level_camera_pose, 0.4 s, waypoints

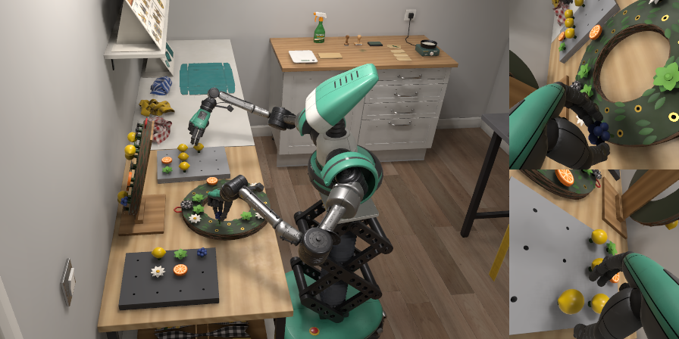R -237 1171 2000, -27 96 8, -30 0 -96, 63, tips 15 8 124, 24 85 126, 6 86 125, -10 40 66, -22 39 59. L -101 1157 1430, -17 98 -7, 39 0 -92, 29, tips 15 -23 124, 24 -67 125, 6 -67 125, -10 -43 56, -22 -42 51. Base. Camera 1271, 1 56 83, 100 -2 0
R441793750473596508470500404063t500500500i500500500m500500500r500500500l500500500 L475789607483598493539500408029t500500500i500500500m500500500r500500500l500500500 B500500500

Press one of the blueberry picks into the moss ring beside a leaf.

R441793750473596508470500404062r500500499l501500500 L482790619482598496523500403015t501488498i499506498m500506498
